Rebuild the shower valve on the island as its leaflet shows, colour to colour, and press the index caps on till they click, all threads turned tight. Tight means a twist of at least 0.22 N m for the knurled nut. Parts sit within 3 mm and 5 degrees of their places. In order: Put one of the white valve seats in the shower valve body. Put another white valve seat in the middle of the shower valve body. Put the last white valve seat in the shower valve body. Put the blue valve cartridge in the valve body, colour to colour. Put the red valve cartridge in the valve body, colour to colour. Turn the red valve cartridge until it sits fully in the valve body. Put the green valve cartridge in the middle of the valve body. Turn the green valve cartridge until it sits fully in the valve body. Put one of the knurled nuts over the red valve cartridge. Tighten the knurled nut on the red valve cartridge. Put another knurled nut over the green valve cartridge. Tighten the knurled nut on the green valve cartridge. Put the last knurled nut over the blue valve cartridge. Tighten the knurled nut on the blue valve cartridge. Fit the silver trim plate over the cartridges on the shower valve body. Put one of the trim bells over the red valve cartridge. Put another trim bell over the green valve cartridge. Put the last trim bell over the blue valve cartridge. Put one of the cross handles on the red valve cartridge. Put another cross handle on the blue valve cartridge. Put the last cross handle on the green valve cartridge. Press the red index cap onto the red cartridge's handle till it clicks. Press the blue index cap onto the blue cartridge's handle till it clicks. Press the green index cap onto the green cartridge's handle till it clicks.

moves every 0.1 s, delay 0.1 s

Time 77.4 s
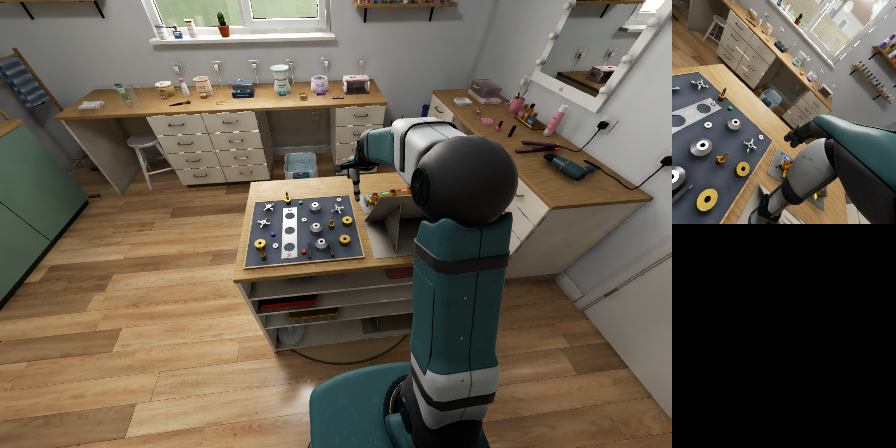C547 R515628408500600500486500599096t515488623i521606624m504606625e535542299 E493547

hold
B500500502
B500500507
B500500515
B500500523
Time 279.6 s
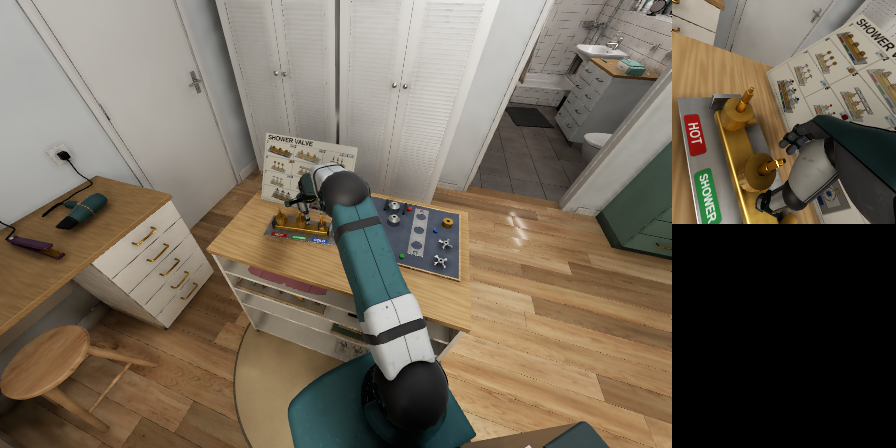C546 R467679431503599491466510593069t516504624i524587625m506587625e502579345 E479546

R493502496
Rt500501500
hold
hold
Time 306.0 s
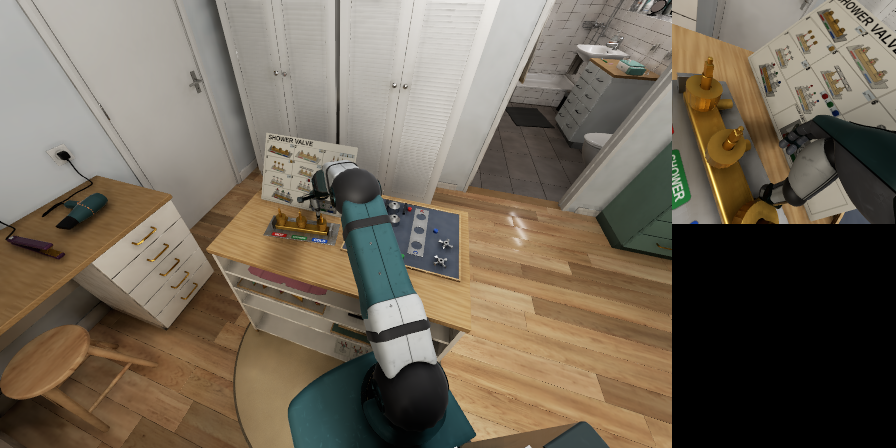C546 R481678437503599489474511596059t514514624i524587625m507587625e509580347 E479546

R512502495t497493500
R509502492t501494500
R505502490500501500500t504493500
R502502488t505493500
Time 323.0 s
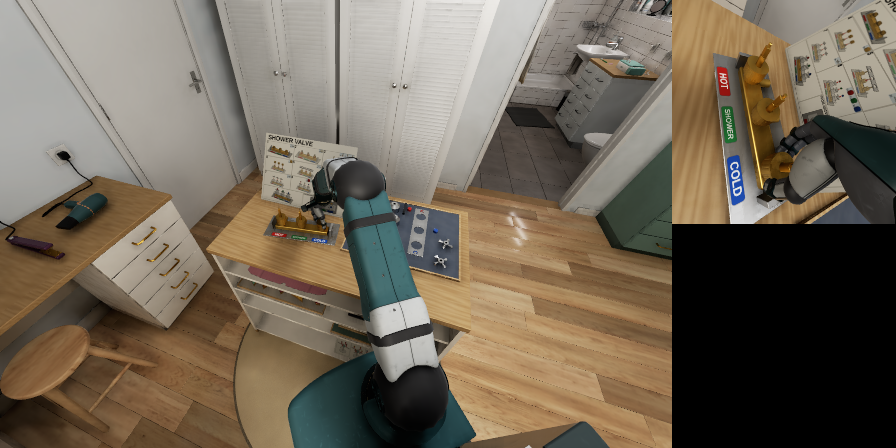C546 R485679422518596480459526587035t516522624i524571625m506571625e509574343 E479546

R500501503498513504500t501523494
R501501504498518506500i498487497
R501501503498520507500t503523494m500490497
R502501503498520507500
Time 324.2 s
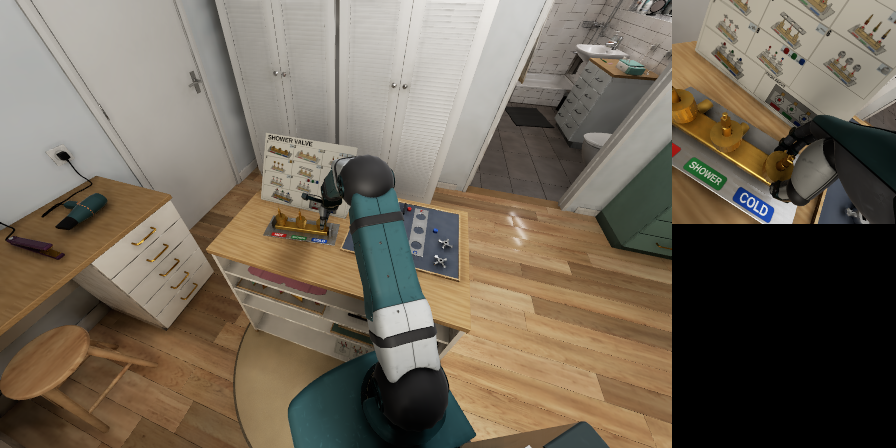C546 R485679422472594481521526594032t507523623i525569625m506570624e512570342 E479546

R498502502
Rt519523494
Rt510512499i498494499m499494499
R498503502t499500500i500499500m500499500
Rt500498500i500502500m500502500
R499503502t501496500i500504500m500504500
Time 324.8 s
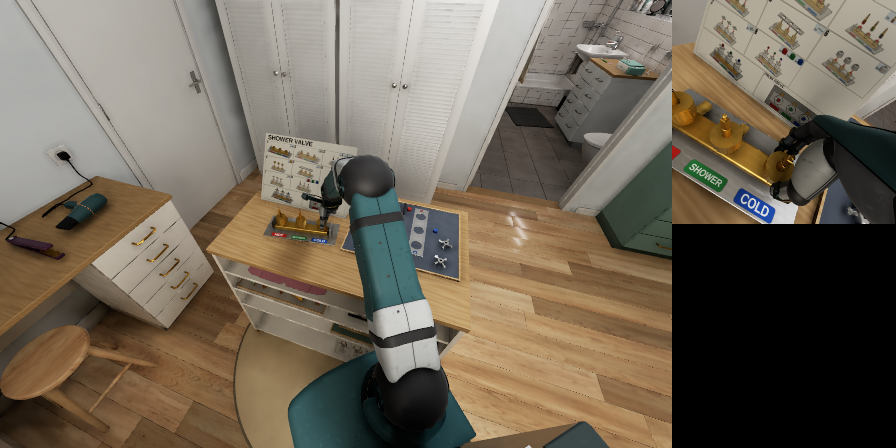C546 R485679422471594481521526594035t505521623i525570626m506572625e512570342 E479546

R499498502501498499500t504491500i500511500m500509500
R499491502503493497500t508491501i499510500m500510500
R498481501506487494500t507494501i499506500m500505500
R496472501509481492500t505499501
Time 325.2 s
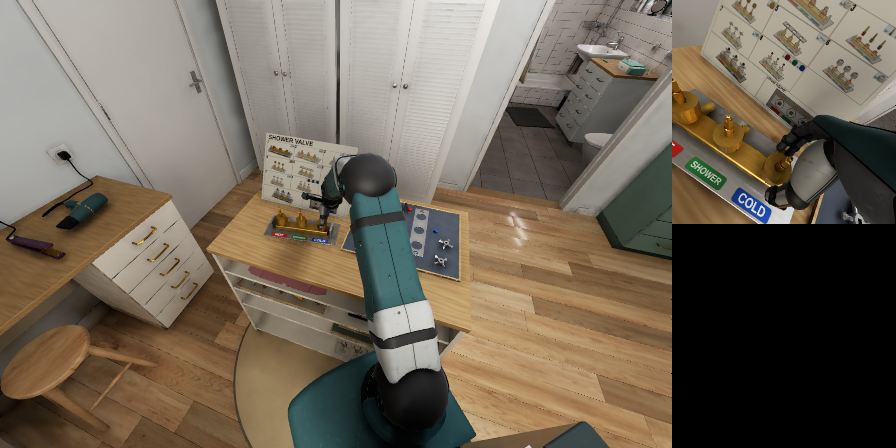C546 R486674422477596483512520597054t512513624i524580626m506582625e513567340 E479546

R495467500511478490500
R495466500512477489500t501501500
R495471500510480490500t501500500
R495478500508486492500t501500500
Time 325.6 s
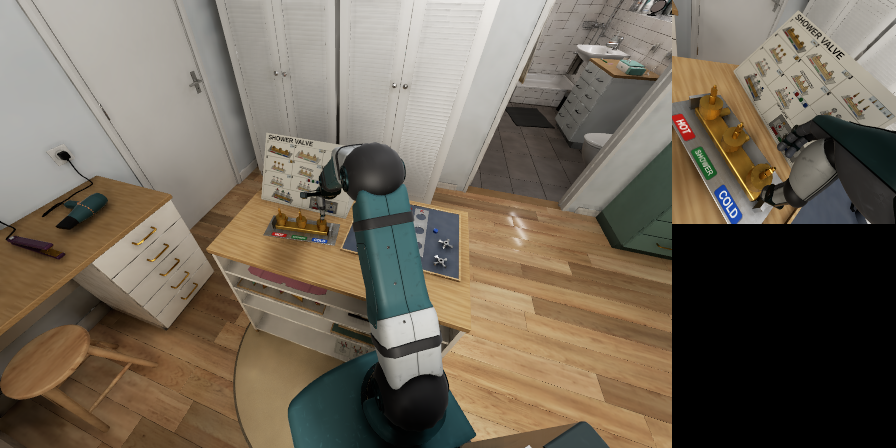C546 R486660422496600495481504598053t514513624i524580626m506581625e513558332 E479546

R496487501505491495500
hold
hold
hold
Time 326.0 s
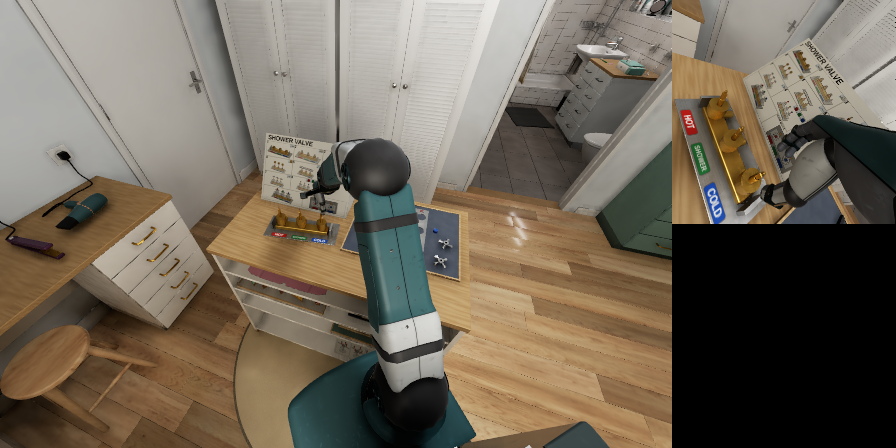C546 R485656422500600500473500596053t515513624i524580626m506581625e514556330 E479546

hold
B499500501
R498501502 B497500505
B494500509
B491500513
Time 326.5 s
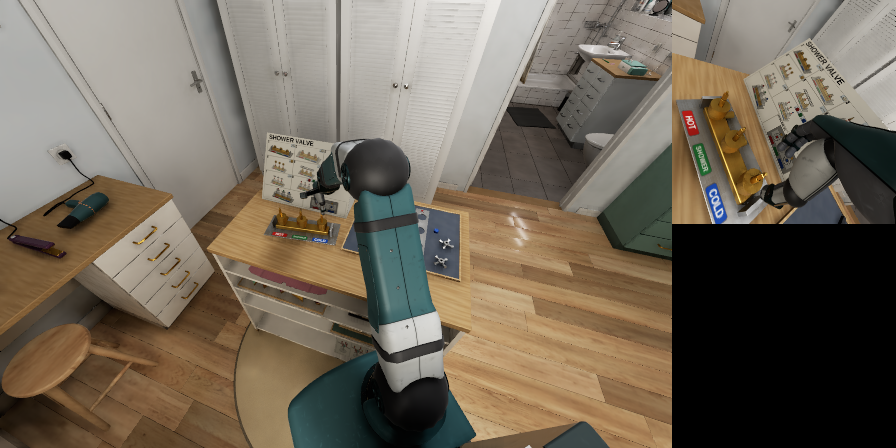C546 R485656422500600500473500596053t515513624i524580626m506581625e514556330 E479546

B488500515
B486500519
B483500523
R497501501 B480500528
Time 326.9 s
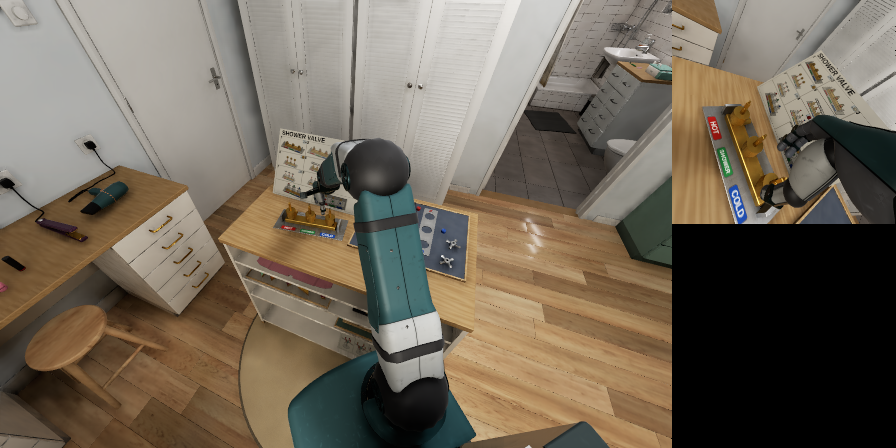C546 R485656422500600500474500596053t515513624i524580626m506581625e514556330 E479546

B478500532
B476499535
R498502502 B474500539
B471499542
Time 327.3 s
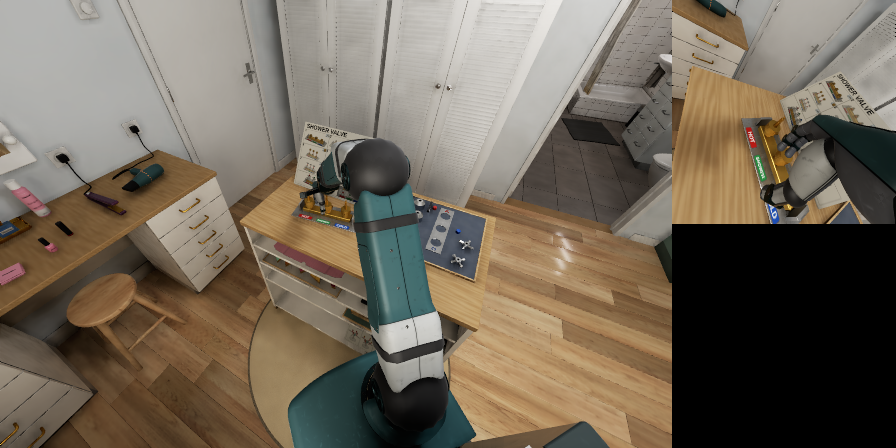C546 R485656422500600500473500596053t515513624i524580626m506581625e513556328 E479546

B468499547
B465499551
R498501501 B464499555
B462499560
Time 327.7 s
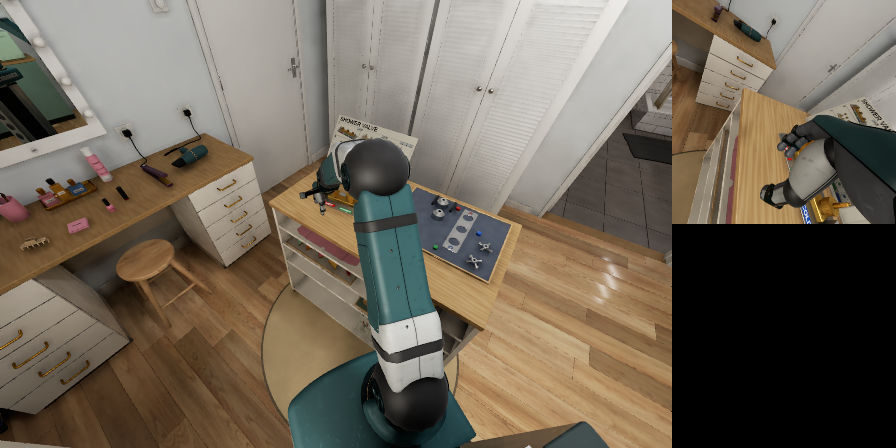C546 R485656422500600500473500596053t515513624i524580626m506581625e513556330 E479546

B460498564
B458498568
R498501501 B456498570
B455498572
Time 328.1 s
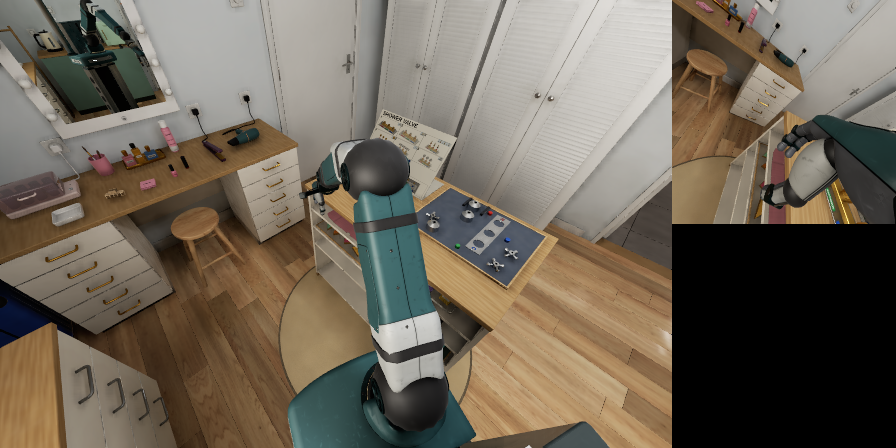C546 R485656422500600500473500596053t515513624i524580626m506581625e514556330 E479546

B454497576
R502500501 B453497580
B452497581
R524495500500499502500 B452496582
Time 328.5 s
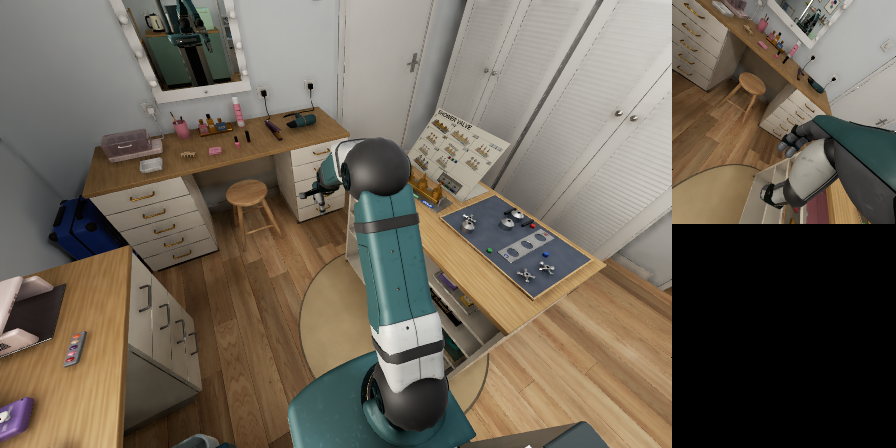C546 R491656420503600500474501597053t515513624i524580626m506581625e527553322 E479546

R531496503 B450496584
B449496583
B449496585
B450496588
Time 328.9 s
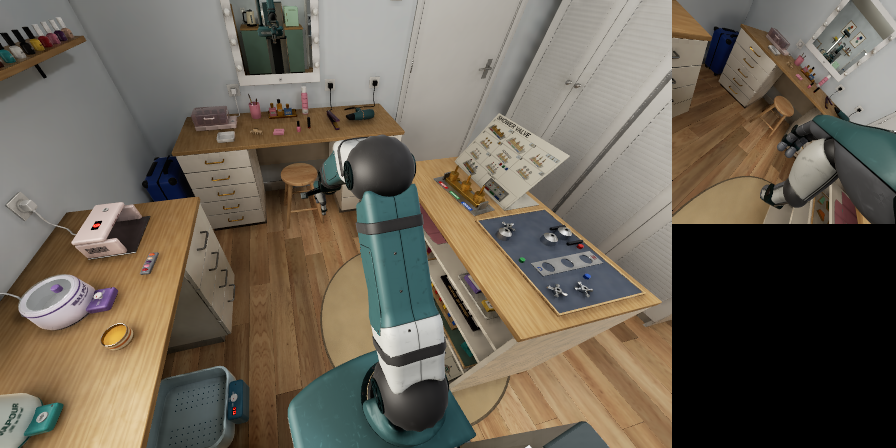C546 R490655419502600500474500597053t515513624i524580626m506581625e523553322 E479546

B451496588
B451496588
B451495586
B451495584
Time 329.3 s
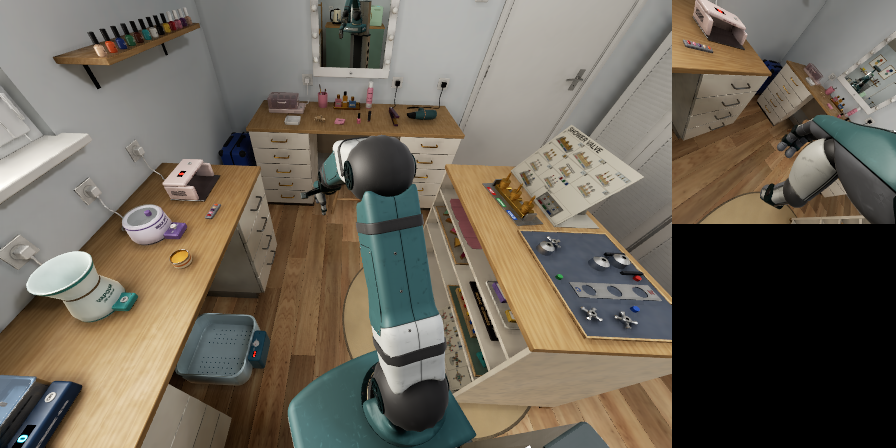C547 R487656417500600499474501597053t515513624i524580626m506581625e515552318 E479546

B451496578
B451496577
B451496578
B453496575
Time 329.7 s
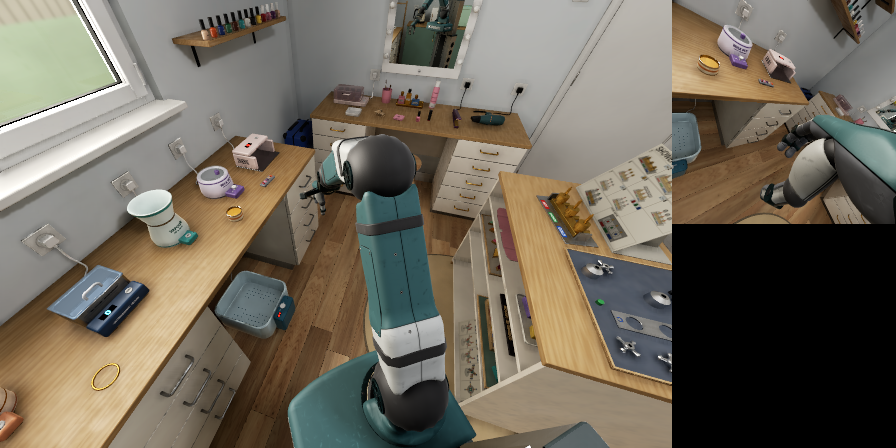C547 R487655417501600500473501596053t515513624i524580626m506581625e517552318 E479546

B455497572
B456497570
R502500500 B458497568
B460497566
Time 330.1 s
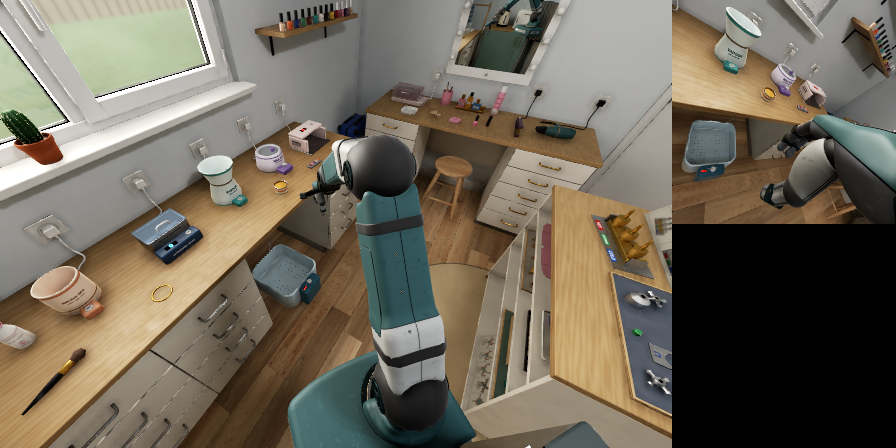C547 R487655417501600500473501596053t515513624i524580626m506581625e516552318 E479546

B462497561
B464498557
B466498554
B468498551
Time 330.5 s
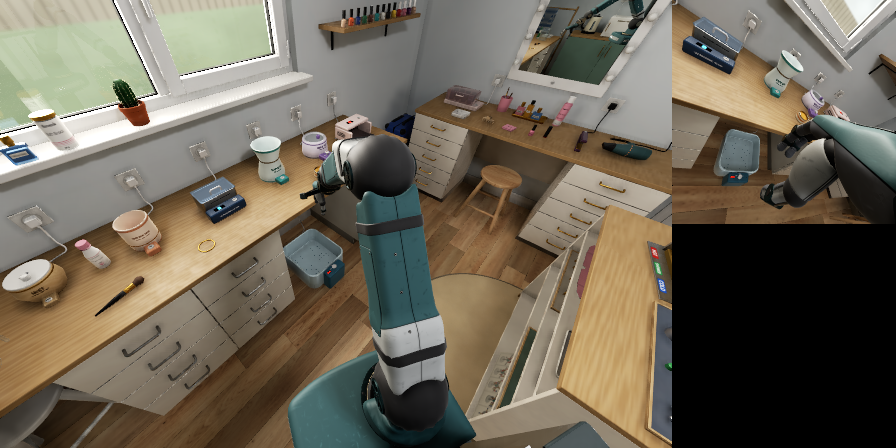C547 R487655417501600500473501596053t515513624i524580626m506581625e516552318 E479546

B471498547
R501500500 B473498542
R501500501 B475499537
B478499532
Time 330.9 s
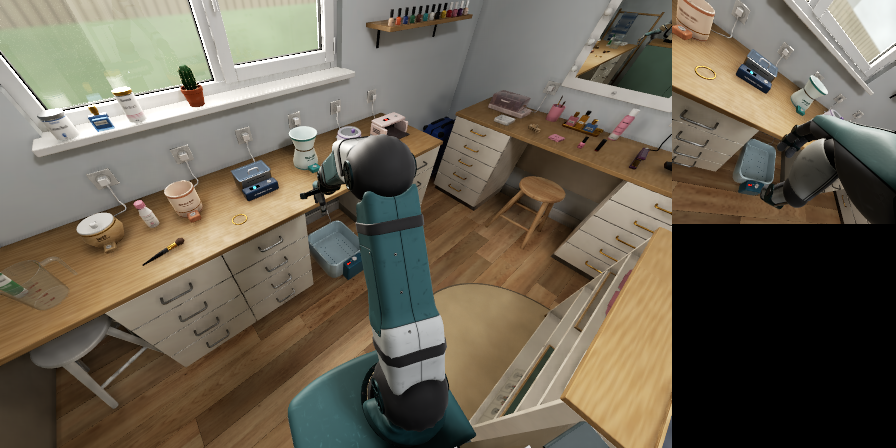C547 R487655417501600500473501596053t515513624i524580626m506581625e517552321 E479546

B481499529
B484499526
B486499522
R501500500 B489499518
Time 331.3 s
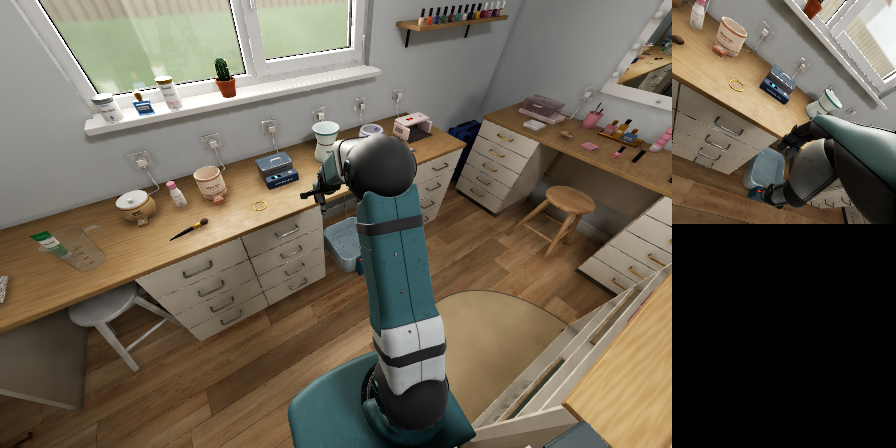C547 R487655417501600500473501596053t515513624i524580626m506581625e517552321 E479546

B492499513
B495499509
B497500506
B497500503
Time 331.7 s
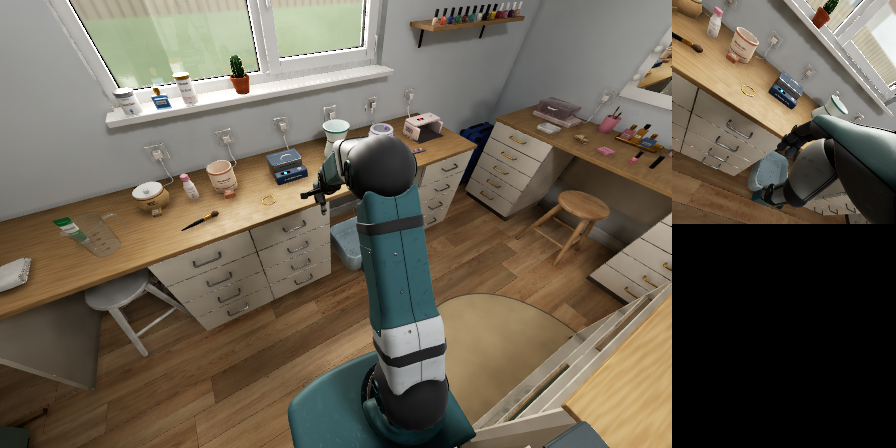C547 R487655417501600500473501596053t515513624i524580626m506581625e517552320 E479546

B494500502
B488499501
B482500500
R501499499 B476500496
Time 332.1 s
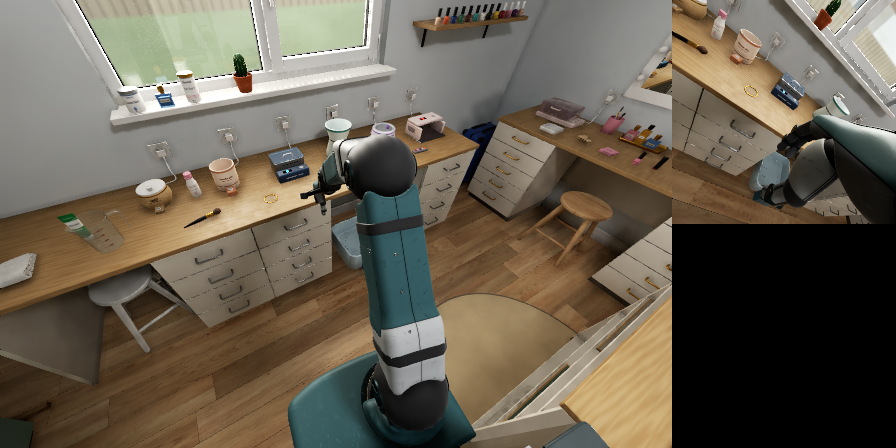C547 R487655417501600500473501596053t515513624i524580626m506581625e517552320 E479546

B471500495
B466500494
B460500493
B455501493
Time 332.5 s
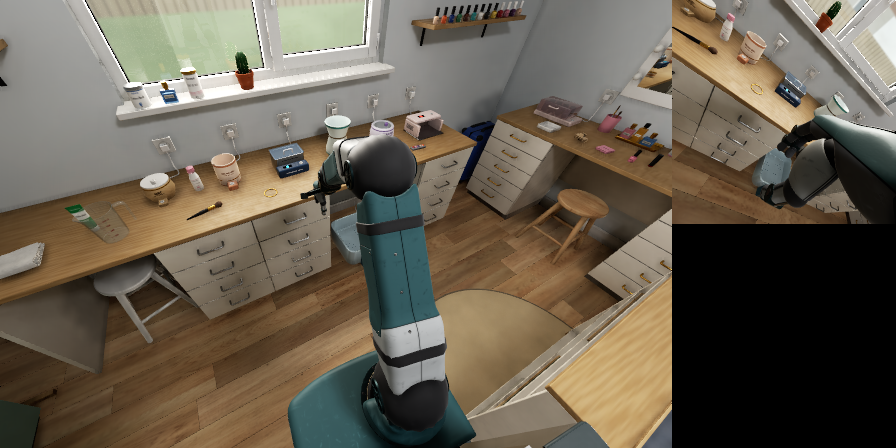C547 R487656417501600499473501596053t515513624i524580626m506581625e518552318 E479546

B451501494
B446501496
B442501497
B439501497
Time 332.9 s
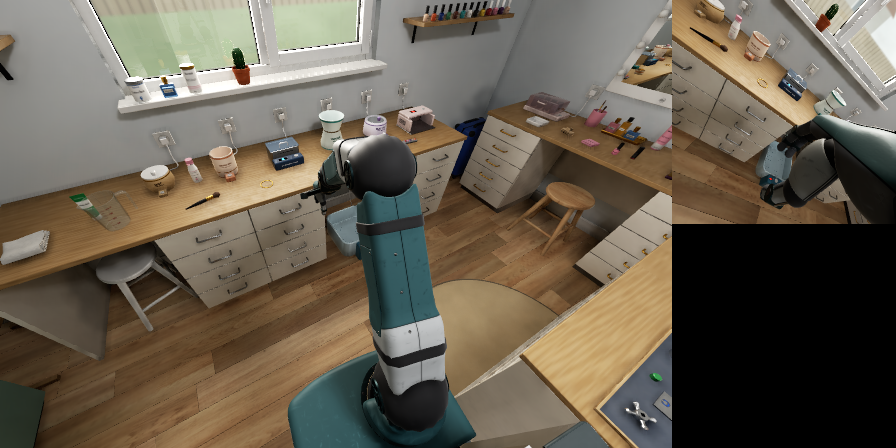C547 R487656417501600500473501596053t515513624i524580626m506581625e517552320 E479546

B436501498
B433501499
B431501499
B429501500
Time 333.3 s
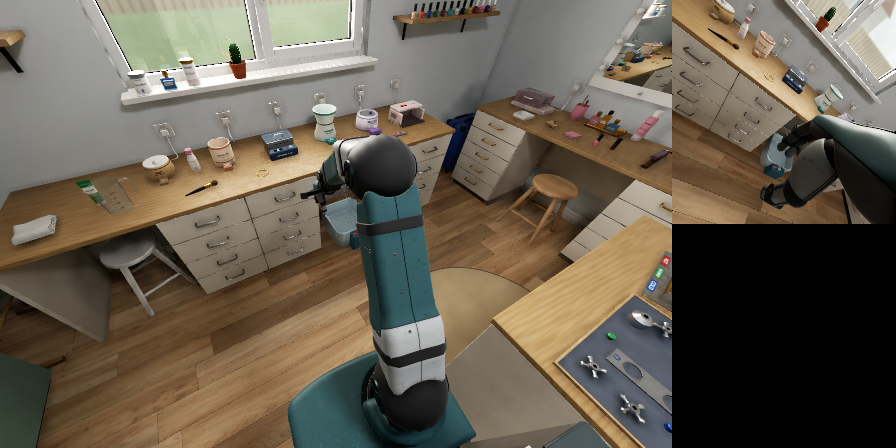C547 R487656417501600500473501596053t515513624i524580626m506581625e517552320 E479546

B428501501
B427501502
B427501502
B427501503
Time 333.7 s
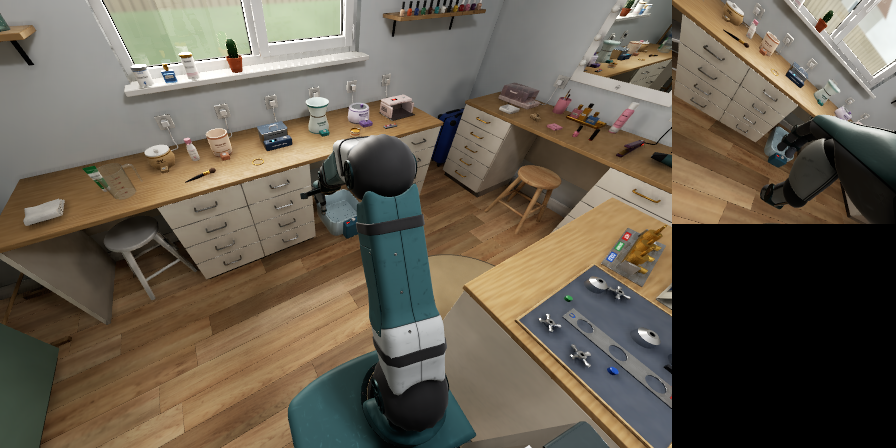C547 R487655417501600500473501596053t515513624i524580626m506581625e517552320 E479546

B427500503
B428500503
B430500501
B432500501
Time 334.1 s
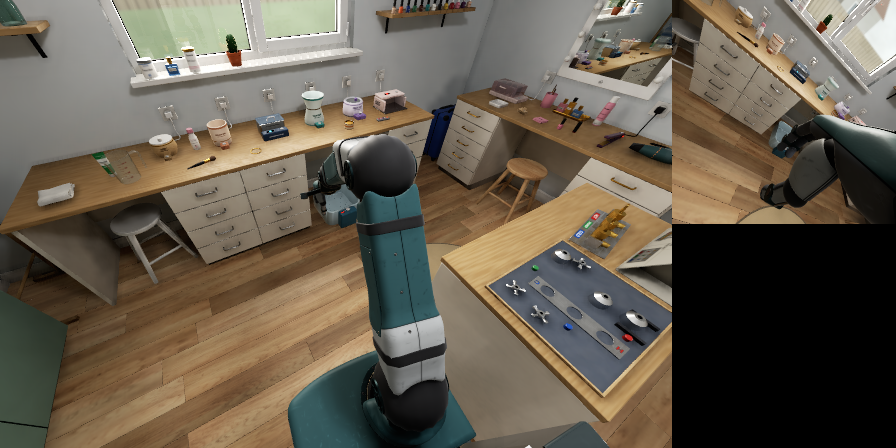C547 R487655417501600500473500596053t515513624i524580626m506581625e518552317 E479546

B434500501
B437500501
B441500501
B445500501
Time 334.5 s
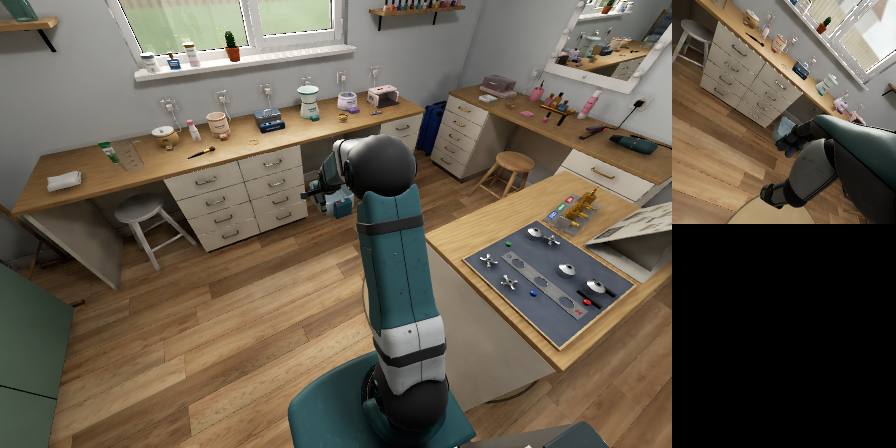C547 R487655417501600500473501596053t515513624i524580626m506581625e518552318 E479546

B449500500
B453500500
B457500500
B462500501
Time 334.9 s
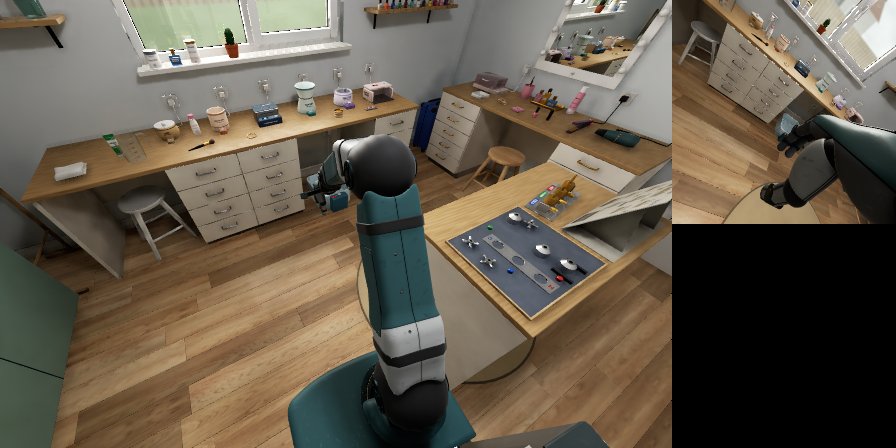C547 R487655417501600500473501596053t515513624i524580626m506581625e518552319 E479546

B468500501
B474500500
B479500500
B485500500
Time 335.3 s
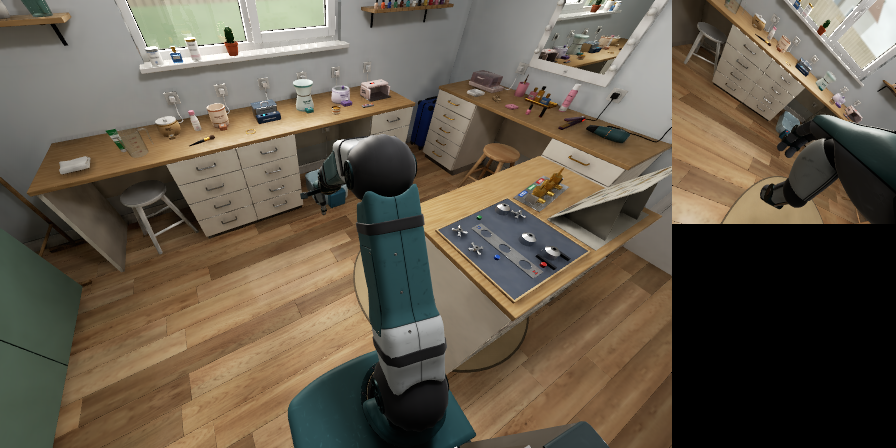C547 R487655417501600500473500596053t515513624i524580626m506581625e517552320 E479546

B490500500
hold
B500500493
B501500482
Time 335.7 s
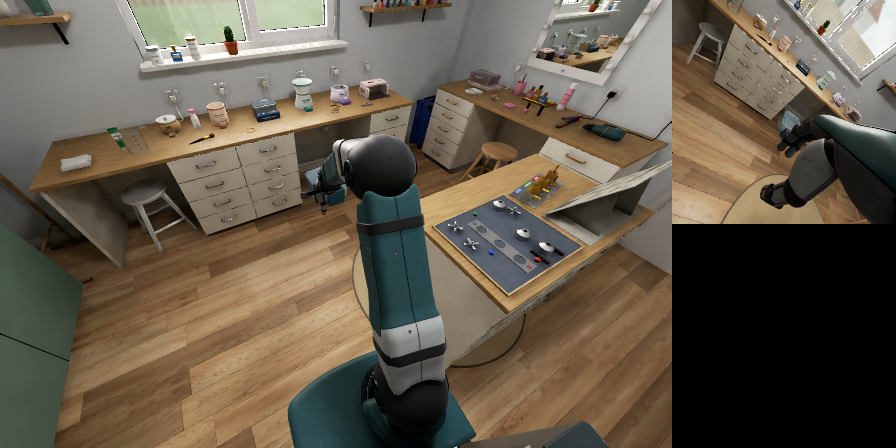C547 R487655417501600500473500596053t515513624i524580626m506581625e517552321 E479546

B500500469
R501500500 B500500458
R501500500500501500500 B500500447
R501500501 B500500439
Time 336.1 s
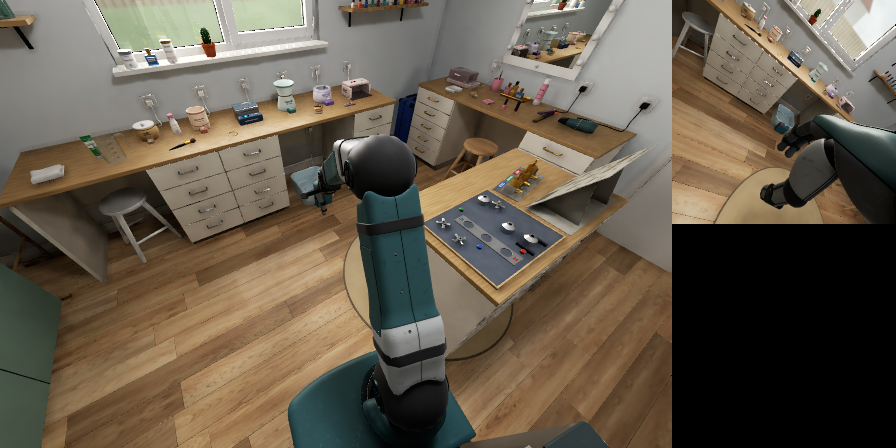C547 R487655417501600500473501596053t515513624i524580626m506581625e518552321 E479546

B500500432
B500500428
R500500500 B500500425
B500500424
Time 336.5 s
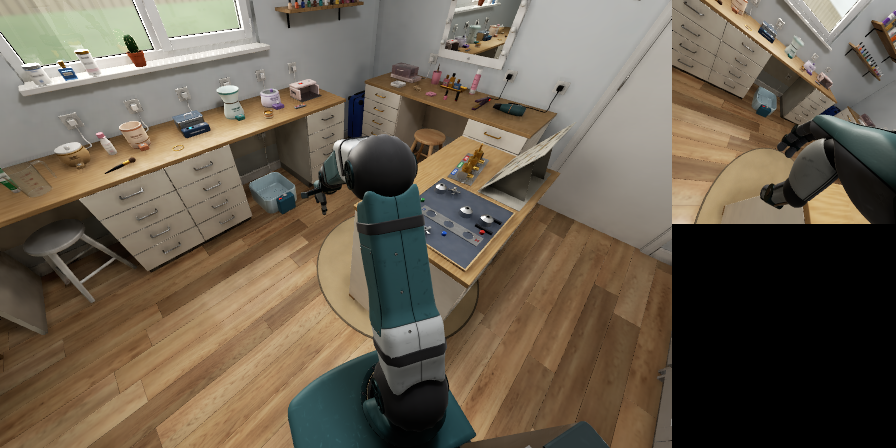C547 R488655417501600499474501596053t515513624i524580626m506581625e519552321 E479546

R501500500 B500500426
B500500430
B500500435
B500500444
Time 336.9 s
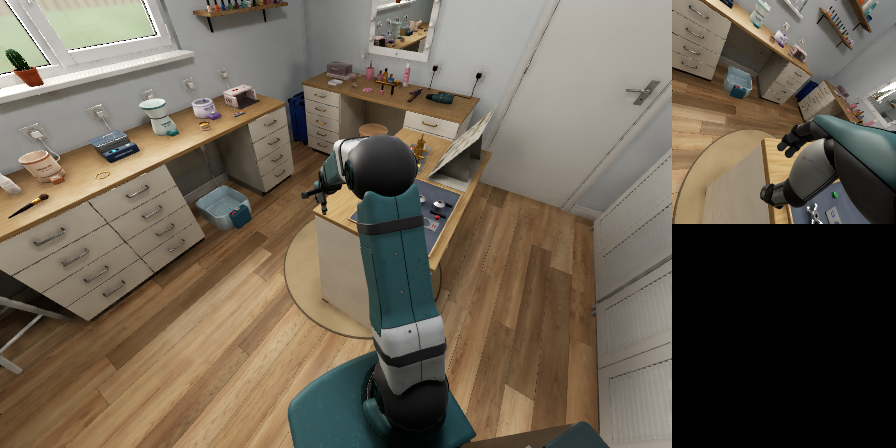C547 R488655417501600499474501597053t515513624i524580626m506581625e519552321 E479546

R499500500500500500500 B500500454
R499500499 B500500464
B500500476
R500500500 B500500488
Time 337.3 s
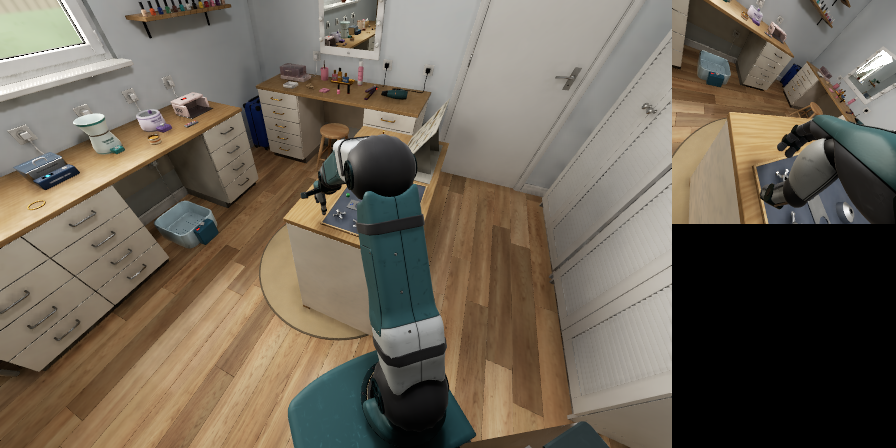C547 R487656417501600499474501596053t515513624i524580626m506581625e517552321 E479546

R499500500
hold
hold
hold
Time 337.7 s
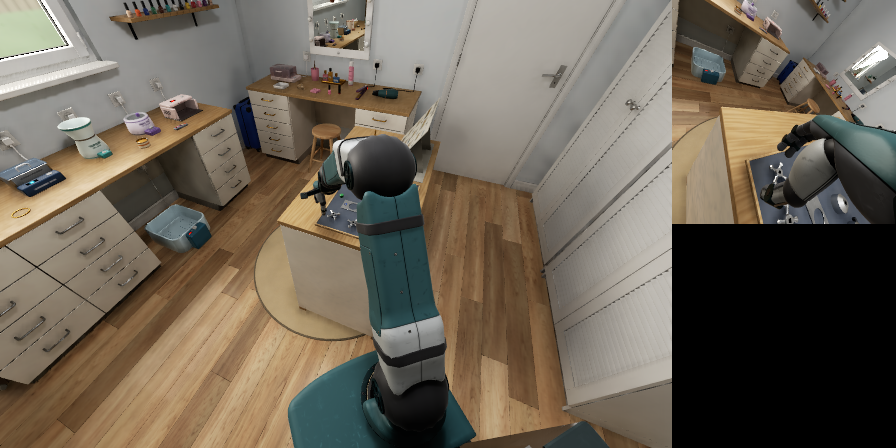C547 R487656417500600499474501596053t515513624i524580626m506581625e517552321 E479546

R500500500
Rt500496501i498505501m499492498
Rt500488501i496514501m499479487
Rt500480500i495521499m499468468
Rt500479498i494519497m500472455
Ri495511497m501485465
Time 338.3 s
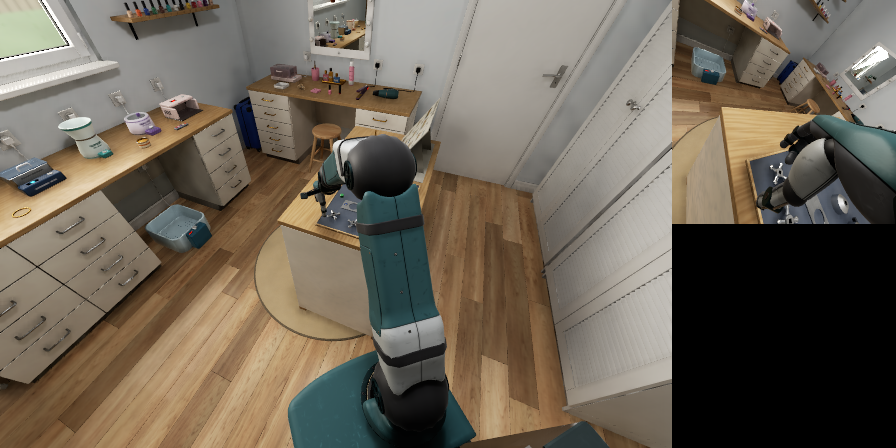C547 R487656417500600499474501596065t515494625i519601625m505548593e517552321 E479546

hold
R501500500m501499494
hold
Rm500500499
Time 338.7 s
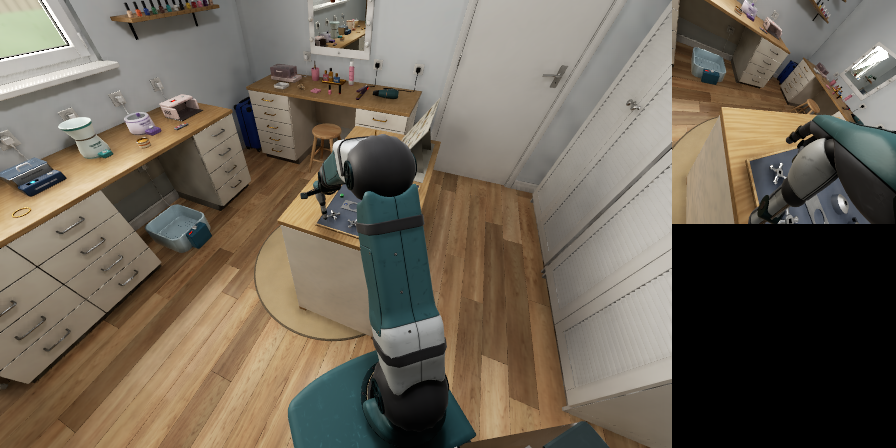C547 R487656417501600499474501596072t515488623i516605624m506543574e517552321 E479546

hold
R501500501500501500500t500510502i499490502
R509504504500504502500t500516501i499482498
R520510507499509504500t501515499i500484496
R534515511499515506500t500510495i500492496
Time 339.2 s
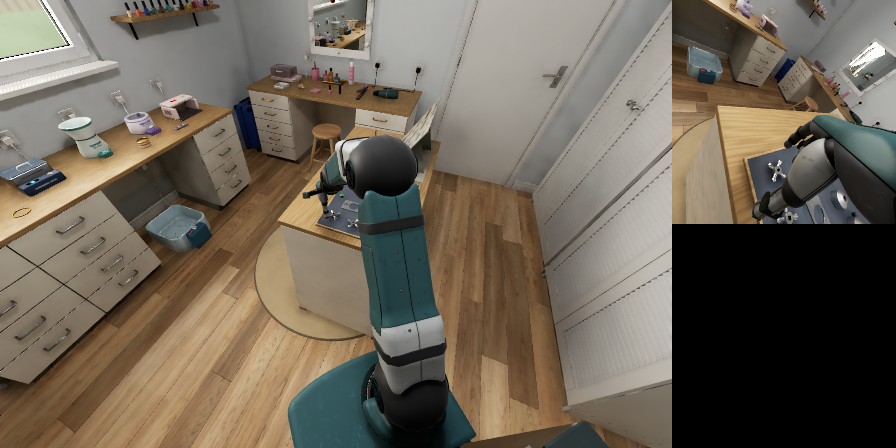C547 R491658418498600499481501598049t515502624i515588623m506543574e518553322 E479546

R546518515500520508500t500505498i500496498
R554521516501523510500t500507502i501490497m500500498
R556521516502523510500t500499500i500499498m500501500
R556521516502522509500t500503499i500499500m500500501
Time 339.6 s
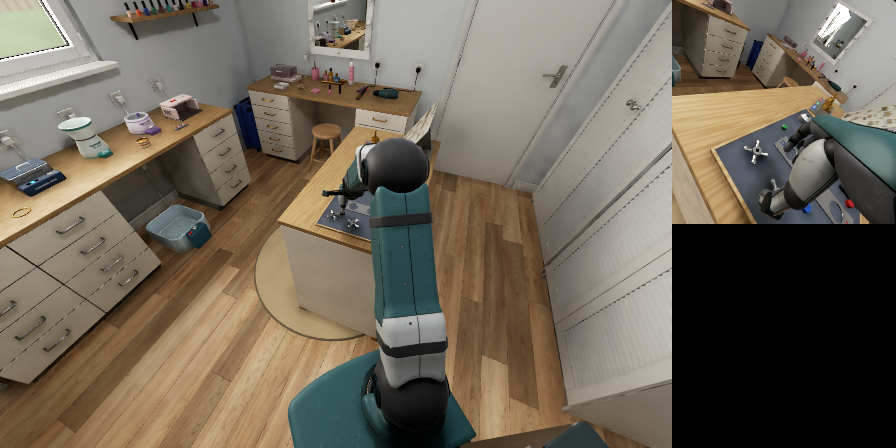C547 R512666425484599502513500599038t515509623i516580619m506544573e526558328 E479546

R553520515502521509500t500509499i500495500m500500498
R543515511502517507500t500500496i500503500m500499500
R531510508502511505500t501500500i500499499
R517505504501506502500t501505501i501495499m500500498
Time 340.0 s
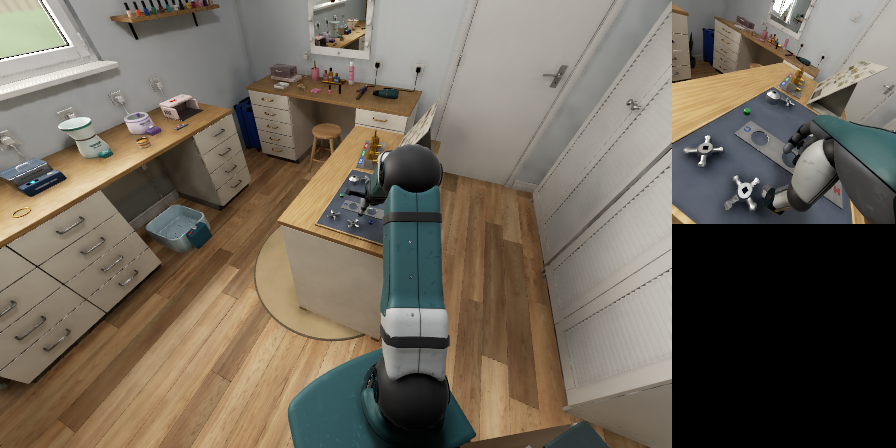C547 R529673431474596510537500593037t516511620i515582619m506543574e533563333 E479546

Rt500497497i500503499m500501501
Rt499496497
Rt499494496m500500502
Rt498497498
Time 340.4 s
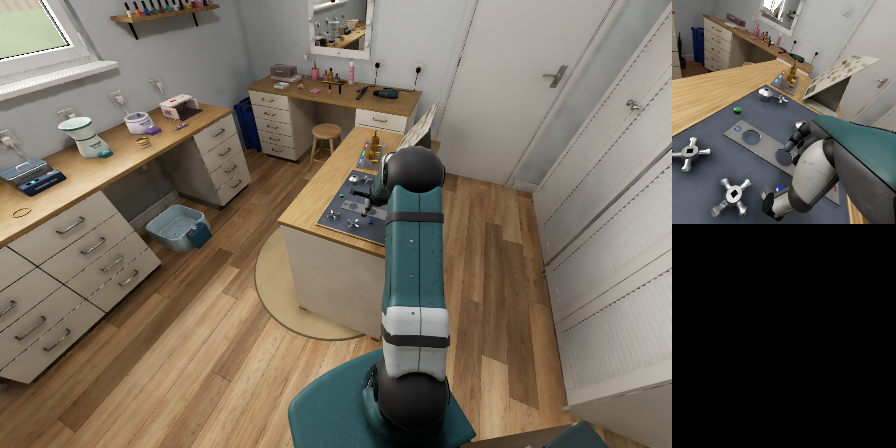C547 R531673431474596510539501592040t515509619i515585618m506544574e534564334 E479546

Rt499499499
hold
Rt501500500
hold
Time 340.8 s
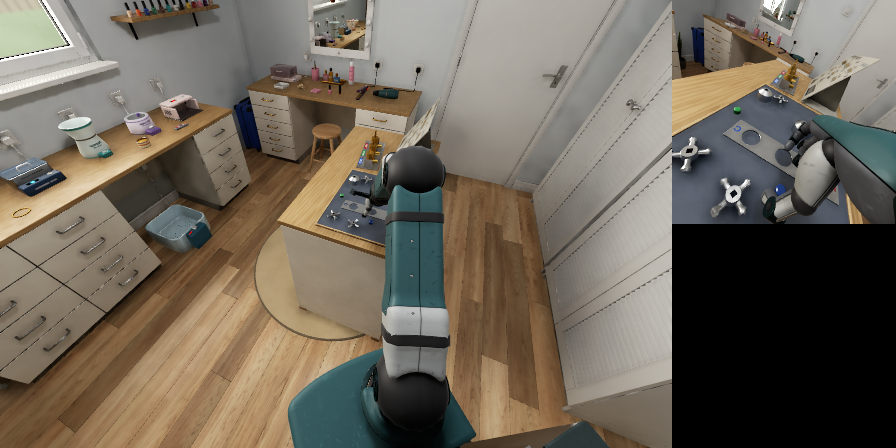C547 R531673431474596510539500592041t515508618i515585618m506544574e534563334 E479546

hold
hold
hold
R501499499
hold
R501499499
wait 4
